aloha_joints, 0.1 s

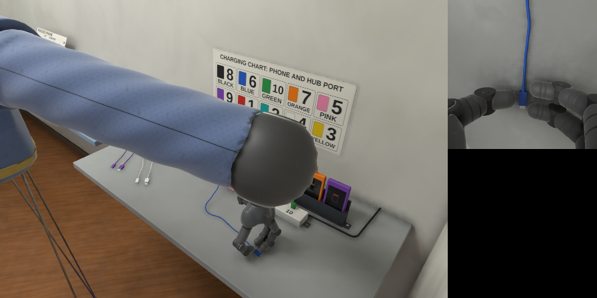R joints 72 66 -104 103 -68 -15 135, 574 -532 863, -8 -8 -99, 98 -16 -7, 15, tips 0 -20 159, 15 18 160, -15 18 160. Torso joints 914. Base. Camera 35 -951 1661, 58 61 -54, 73 -69 1
[1.248, 1.160, -1.813, 1.798, -1.188, -0.269, 2.352, 0.10, 0.000, -0.020, 0.159, 0.015, 0.018, 0.160, -0.015, 0.018, 0.160, 0.914, 0.000, 0.000, 0.000]

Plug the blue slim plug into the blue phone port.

[1.248, 1.161, -1.813, 1.798, -1.186, -0.267, 2.329, 0.10, 0.000, -0.020, 0.159, 0.015, 0.018, 0.160, -0.015, 0.018, 0.160, 0.914, 0.000, 0.000, 0.000]
